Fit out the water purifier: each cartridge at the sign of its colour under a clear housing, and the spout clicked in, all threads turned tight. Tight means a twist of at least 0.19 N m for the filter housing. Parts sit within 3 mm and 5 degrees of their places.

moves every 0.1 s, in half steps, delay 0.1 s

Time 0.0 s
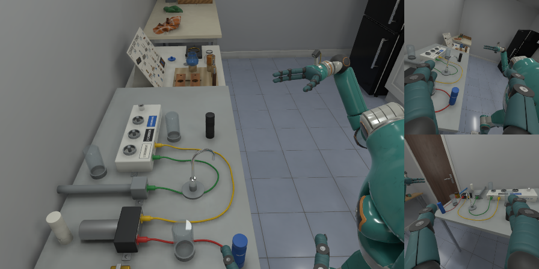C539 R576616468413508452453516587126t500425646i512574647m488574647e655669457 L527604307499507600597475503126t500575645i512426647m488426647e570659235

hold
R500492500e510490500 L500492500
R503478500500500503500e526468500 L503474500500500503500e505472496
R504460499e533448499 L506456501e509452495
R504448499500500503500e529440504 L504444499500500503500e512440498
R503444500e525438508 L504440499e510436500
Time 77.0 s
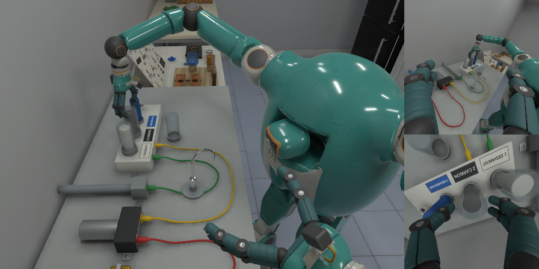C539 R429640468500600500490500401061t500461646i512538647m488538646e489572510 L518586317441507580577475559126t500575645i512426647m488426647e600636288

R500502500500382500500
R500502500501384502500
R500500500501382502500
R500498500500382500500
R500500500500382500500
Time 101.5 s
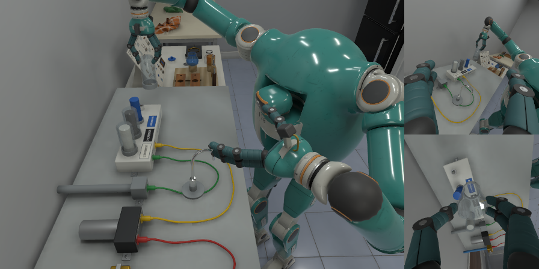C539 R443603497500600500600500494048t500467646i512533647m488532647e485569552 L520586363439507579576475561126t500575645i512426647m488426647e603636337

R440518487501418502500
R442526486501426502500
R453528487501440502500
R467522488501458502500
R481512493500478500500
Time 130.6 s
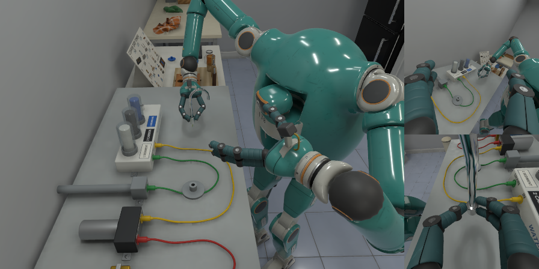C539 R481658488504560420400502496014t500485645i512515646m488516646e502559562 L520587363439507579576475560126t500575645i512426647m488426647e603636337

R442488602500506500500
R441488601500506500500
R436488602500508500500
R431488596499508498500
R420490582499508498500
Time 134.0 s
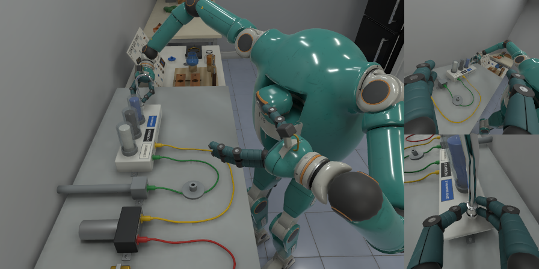C539 R427659516484561422402497518014t500485645i512515646m488516646e491574561 L520586363439507579576475561126t500575645i512426647m488426647e603636337

R500516500t500531481m500473487
R500520500t500529483i500475488m500475488
R501526502t500530483
R500532500t500531482i500474487m500473487
R498536501
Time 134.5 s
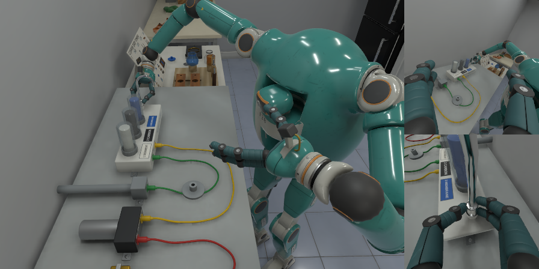C539 R427660516484560422402496518013t500485644i512515646m488515646e491576561 L520586363439507579576475560126t500575645i512426647m488426647e603636337

R498538501
R500540500
hold
hold
hold
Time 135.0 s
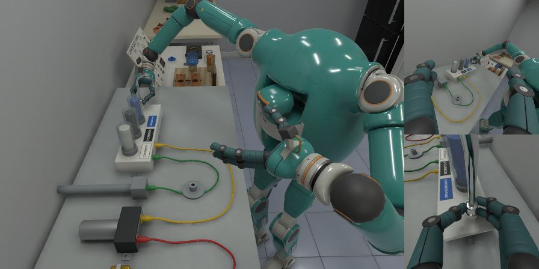C539 R427661516484560422402496517013t500485644i512514646m488515645e490577561 L520587363439506579576475560126t500575645i512426647m488426647e603636337

R500522503
R500510503
R500502503
R498498501
R498498501
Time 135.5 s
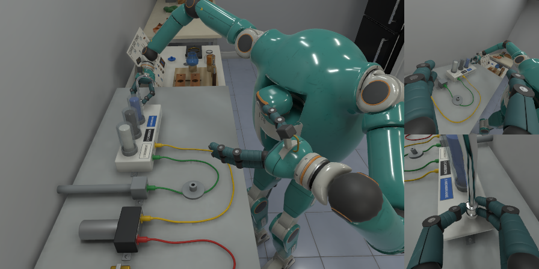C539 R427661516485561422402497517013t500485644i512514646m488515645e491575561 L520586363439507579576475561126t500575645i512426647m488426647e603636337

Rt500532481m500474488
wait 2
R500500503t500525487i500480491m500480492
R500502503t500509497i500493498m500493498
Rt500499500i500501500m500501500
R499500506t500498500i500502500m500502500
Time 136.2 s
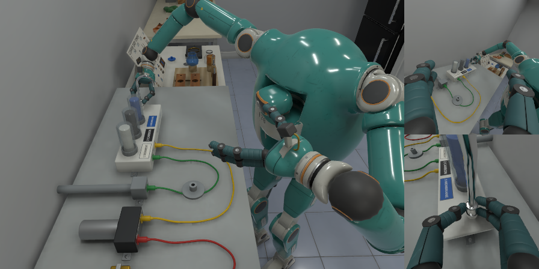C539 R427661516484561422402497518015t500483645i512515647m488516646e491575561 L520586363439507579576475561126t500575645i512426647m488426647e603636337

R504488520t500497500i500503500m500503500
R509474536t500501499i500499499m500499499
R520454556t500497500i500504499m500504500
R532440567t500487501i500514500m500513501
R544434562t500478501i500523500m500522501e538444505
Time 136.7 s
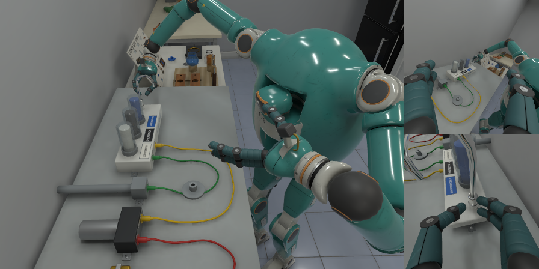C539 R432649529484561423402497518032t500475645i512524646m488524646e496567562 L520586363439507579576475560126t500575645i512426647m488426647e603636337

R551440549t500473501i500527501m500527501
R545452535
R532468526
R516484513
R507494505m500502500
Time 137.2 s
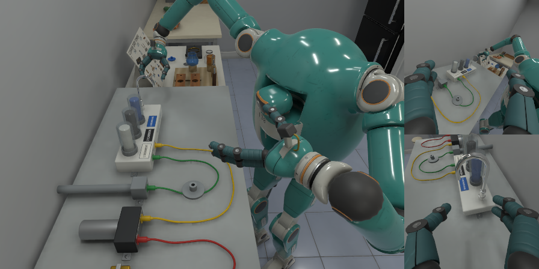C539 R441639537484561423402497518078t500452646i512547647m488547647e504556562 L520586363439507579576475560126t500575645i512426647m488426647e603636337

hold
hold
hold
hold
hold
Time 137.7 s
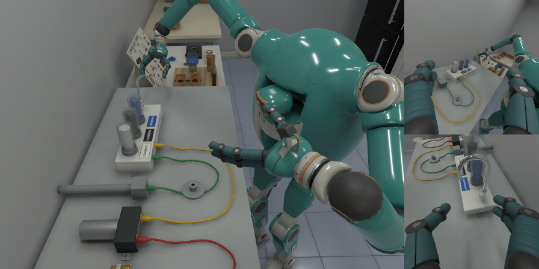C539 R441639537485561422402497518079t500451646i512548647m488547647e504556561 L520586363439507579576475561126t500575645i512426647m488426647e603636337

R499502498
hold
hold
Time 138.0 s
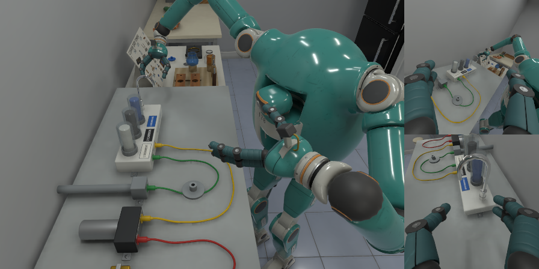C539 R441639537485561422402497517079t500451646i512548647m488547647e504556561 L520586363439507579576475561126t500575645i512426647m488426647e603636337

hold
hold
hold
hold
hold
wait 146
done
